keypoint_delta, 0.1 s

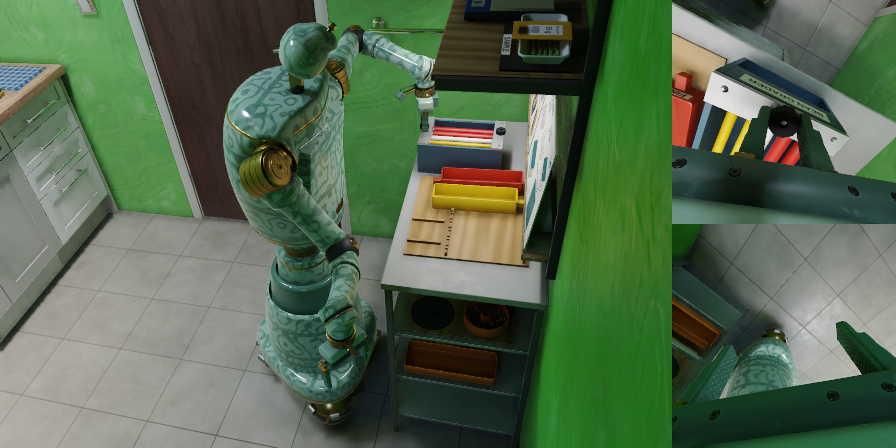R -97 1258 899, 0 100 0, -76 0 -65, 110. L 197 1113 1774, 0 100 0, 2 0 100, 30. Base. Camera 1255, -6 65 76, 100 10 0

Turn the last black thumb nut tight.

R500500500 L500498501520501484478501516 B500500500
